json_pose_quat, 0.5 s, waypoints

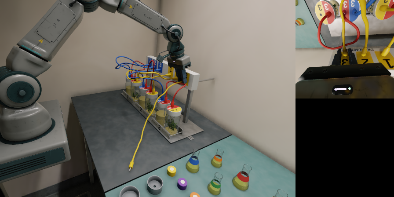R 703 -60 245, 33 -11 -94, 2 99 -11, 21. Base. Camera 166 -609 495, 48 76 -43, 86 -51 6
{"arm": {"position": [0.703, -0.060, 0.245], "rotation": [0.166, 0.003, 0.985, -0.055], "gripper": 0.021}, "base": [0.000, 0.000, 0.000]}

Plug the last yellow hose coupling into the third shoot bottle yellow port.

{"arm": {"position": [0.681, -0.091, 0.293], "rotation": [0.151, -0.020, 0.986, -0.064]}}
